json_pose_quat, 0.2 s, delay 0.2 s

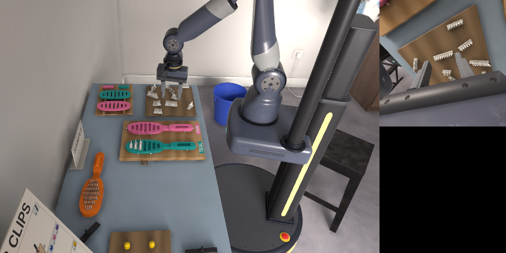R 409 29 62, 0 0 -100, 100 6 0, 51. Base. Camera 237 1003 717, 7 -77 -63, -99 -15 8
{"arm": {"position": [0.409, 0.029, 0.062], "rotation": [0.001, 0.687, 0.727, 0.002], "gripper": 0.051}, "base": [0.000, 0.000, 0.000]}

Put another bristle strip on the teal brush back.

{"arm": {"position": [0.408, 0.023, 0.054], "rotation": [0.003, 0.674, 0.739, -0.001]}}
